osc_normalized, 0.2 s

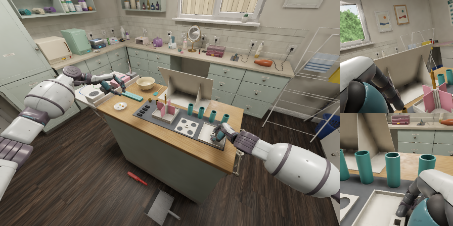R 614 -270 12, 28 47 -84, 88 -47 3, 8, tips 25 37 132, 26 76 135, 9 54 84. L 800 312 210, -4 -56 -83, -60 67 -43, 11, tips 22 -43 153, 30 -74 155, 6 -74 155. Base. Head 0 43. Camera 133 0 648, 73 0 -68, 0 -100 0

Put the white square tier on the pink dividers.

[0.007, 0.008, 0.041, 0.000, 0.000, 0.000, 1.00, 0.000, 0.000, 0.000, 0.000, 0.000, 0.000, 0.003, -0.001, -0.007, 0.000, 0.000, 0.000, 0.000, 0.000, 0.000, 0.82, 0.000, 0.000, 0.000, 0.000, 0.000, 0.000, 0.000, 0.000, 0.000, 0.000, 0.000, 0.000, 0.000, 0.000]
